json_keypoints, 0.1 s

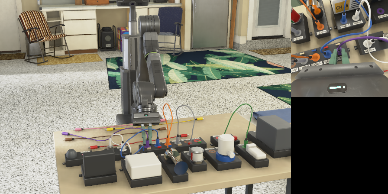R 644 -145 50, 57 -11 -81, -19 -98 0, 13. Base. Camera 2094 -545 710, -92 25 -30, 27 96 -1
{"arm": {"points": [574.9, -131.6, 147.4, 646.8, -128.6, 50.0, 640.7, -160.6, 50.0]}, "base": [0.0, 0.0, 0.000]}

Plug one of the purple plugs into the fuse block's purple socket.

{"arm": {"points": [576.3, -131.4, 148.4, 648.1, -122.9, 50.1, 640.0, -165.7, 50.2]}, "base": [0.0, -0.1, 0.000]}
